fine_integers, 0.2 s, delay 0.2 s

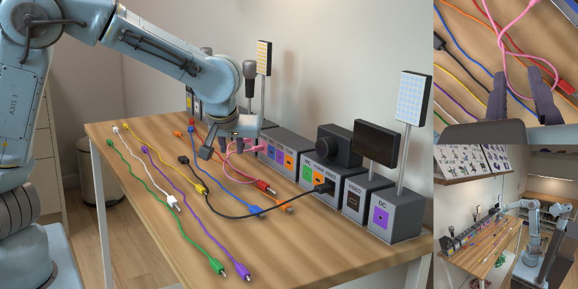R 513 -100 874, 30 38 -88, 80 -60 1, 25. Base. Camera 90 -912 1211, 42 84 -34, 90 -44 -1
51283,-10012,87404,-25486,-12712,-6621,2473,0,0,0

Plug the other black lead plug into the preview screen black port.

46939,-904,86645,-21442,-17486,-5464,2473,4,-5,3
